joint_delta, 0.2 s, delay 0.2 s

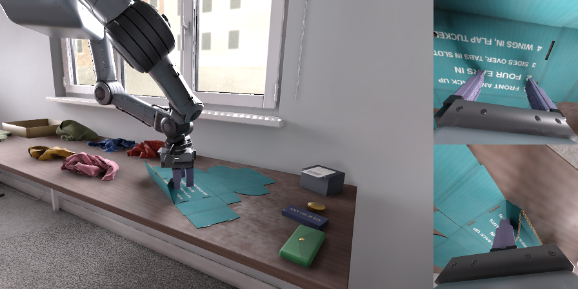R joints 47 31 -97 92 -49 -33 51, 335 -89 58, 3 16 -99, -100 7 -2, 0. L joints 0 3 -34 78 2 -74 47, 373 66 16, 8 2 -100, -26 97 0, 90. Torso joints 573. Base. Camera 306 -902 387, 19 96 -23, 98 -18 4

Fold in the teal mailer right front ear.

R506476441493547494385500 L503502492485505514503501 B500500500
